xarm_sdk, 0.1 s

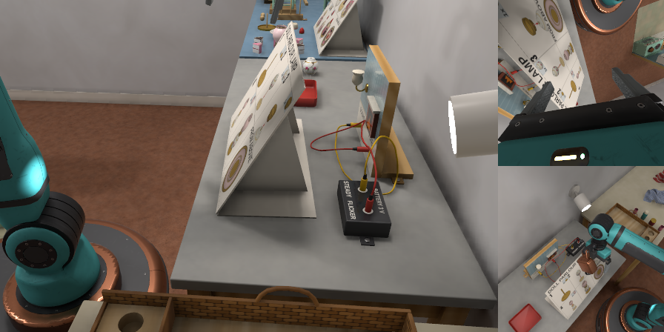R 485 129 350, -23 18 -96, -97 5 24, 110. Camera 551 -657 515, -6 84 -54, 100 7 0
arm.set_servo_cartesian([484.7, 128.7, 350.0, 165.9, 9.6, -95.4])
arm.set_gripper_position(848)

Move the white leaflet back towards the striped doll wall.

arm.set_servo_cartesian([479.5, 126.6, 351.7, 166.3, 8.9, -95.3])
